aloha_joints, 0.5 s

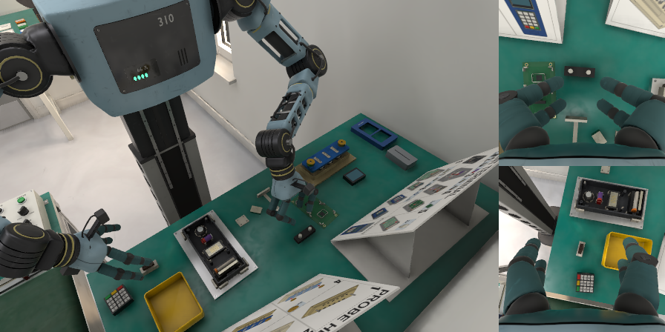R joints 4 92 -42 124 108 -48 4, 283 -252 135, -10 54 -83, 98 18 0, 112, tips 19 -66 131, 19 66 131, -19 66 131, -19 -66 131. L joints 24 42 -62 114 17 -77 158, 426 145 67, 42 1 -91, 5 -100 1, 44, tips 19 30 115, 19 -30 116, -19 -30 116, -19 30 116. Torso joints 862. Base. Camera 726 -189 741, -57 37 -73, 60 80 -6
[0.411, 0.729, -1.090, 1.995, 0.292, -1.337, 2.753, 0.39, 0.019, 0.030, 0.115, 0.019, -0.030, 0.116, -0.019, -0.030, 0.116, -0.019, 0.030, 0.116, 0.071, 1.601, -0.739, 2.161, 1.889, -0.834, 0.066, 1.00, 0.019, -0.066, 0.131, 0.019, 0.066, 0.131, -0.019, 0.066, 0.131, -0.019, -0.066, 0.131, 0.862, 0.000, 0.000, 0.000]

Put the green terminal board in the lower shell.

[0.066, 0.936, -0.824, 2.056, 0.082, -1.058, 2.747, 0.39, 0.019, 0.030, 0.114, 0.019, -0.030, 0.114, -0.019, -0.030, 0.114, -0.019, 0.031, 0.114, 0.068, 1.587, -0.740, 2.152, 1.869, -0.836, 0.084, 1.00, 0.019, -0.066, 0.131, 0.019, 0.066, 0.131, -0.019, 0.066, 0.131, -0.019, -0.066, 0.131, 0.861, 0.000, 0.000, 0.000]
